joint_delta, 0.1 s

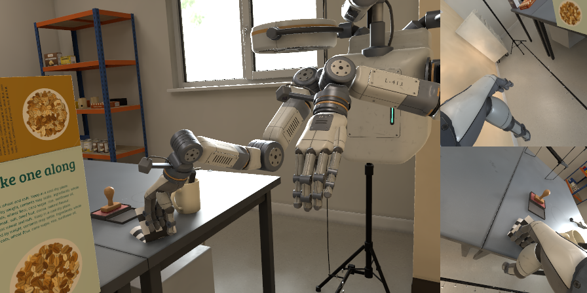R joints 44 12 11 64 -33 -101 77, 508 -404 792, 6 7 -100, -19 -98 -8, 50, tips 15 14 125, 21 79 126, 4 79 125, -12 80 122, -27 82 110. L joints 77 13 -68 87 42 -93 64, 531 -16 930, 0 0 -100, -100 0 0, 96, tips 15 12 123, 21 -106 124, 4 -106 125, -13 -107 122, -28 -104 102. Torso joints 502. Camera 1153 202 1136, -82 -54 -17, -54 84 -7

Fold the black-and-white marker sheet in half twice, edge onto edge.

R490507507506505507494501t500499500i500500500m500501500r500500500l500500500 L500499500499500500500500
